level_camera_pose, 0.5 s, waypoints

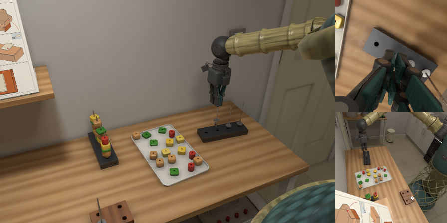R 207 639 1049, -1 100 0, 86 1 50, 4. Base. Camera 814, 0 55 83, 100 -1 0
R552660512499600500586501550004 B500500500

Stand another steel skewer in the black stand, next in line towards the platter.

R552660513500600500586500550000
